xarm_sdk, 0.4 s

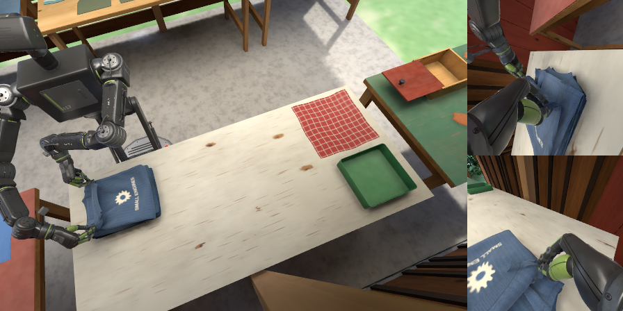R 614 -107 120, -23 53 -81, 91 41 0, 0, tips 15 38 124, 24 48 125, 6 49 124, -10 43 56, -22 42 51. L 371 -108 116, 21 46 -86, -91 42 0, 0, tips 14 -45 122, 16 -59 125, 1 -53 123, -10 -43 56, -22 -41 51. Base. Camera 979 456 1138, -42 12 -90, 35 93 -4
right.set_servo_cartesian([613.8, -107.0, 119.9, 179.7, -35.6, 114.2])
right.set_gripper_position(0)
right.move_thumb(15.1, 37.8, 124.4)
right.move_index(23.8, 48.1, 125.0)
right.move_middle(6.3, 49.4, 124.4)
right.move_ring(-9.8, 43.2, 55.7)
right.move_little(-21.8, 41.9, 51.0)
left.set_servo_cartesian([371.4, -108.0, 115.8, 179.8, 30.1, -115.0])
left.set_gripper_position(0)
left.move_thumb(14.3, -44.8, 121.6)
left.move_index(16.5, -58.7, 125.4)
left.move_middle(1.0, -53.1, 123.3)
left.move_ring(-10.0, -42.7, 55.9)
left.move_little(-21.8, -41.5, 50.7)
base.move(0.0, 0.0, 0.0)

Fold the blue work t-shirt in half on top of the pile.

right.set_servo_cartesian([613.0, -119.4, 103.0, 179.8, -35.6, 114.2])
right.move_thumb(20.8, 76.2, 102.4)
right.move_index(17.3, 31.0, 116.1)
right.move_middle(4.1, 32.9, 113.5)
right.move_ring(-9.9, 42.8, 55.7)
right.move_little(-21.1, 41.2, 51.6)
left.set_servo_cartesian([370.8, -121.1, 100.7, 180.0, 30.0, -115.0])
left.move_thumb(20.1, -73.5, 105.5)
left.move_index(19.3, -37.7, 116.4)
left.move_middle(5.1, -40.2, 115.9)
left.move_ring(-10.1, -43.0, 55.8)
left.move_little(-21.4, -41.5, 50.6)
base.move(0.0, -0.1, 0.0)
